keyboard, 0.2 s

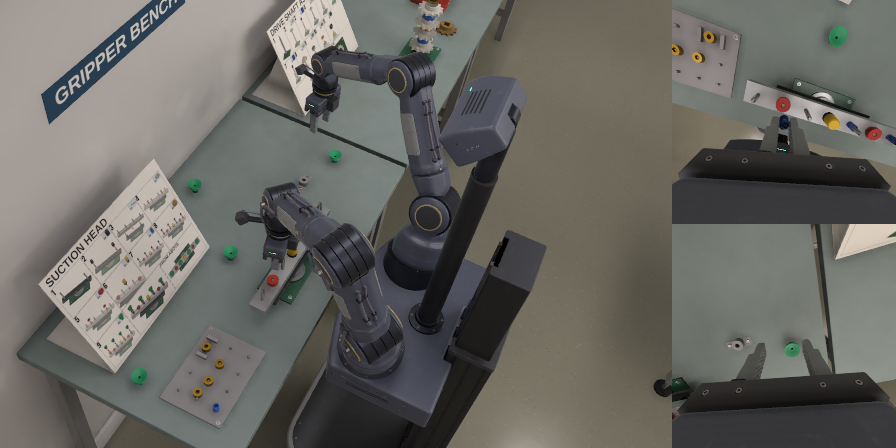R 121 1439 1533, 1 100 0, 57 -1 82, 52. L 21 1396 999, 0 100 -1, 20 1 98, 14. Base. Camera 1571, 9 77 63, 99 -12 0

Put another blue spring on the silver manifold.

L> d11 f8 w32 x5
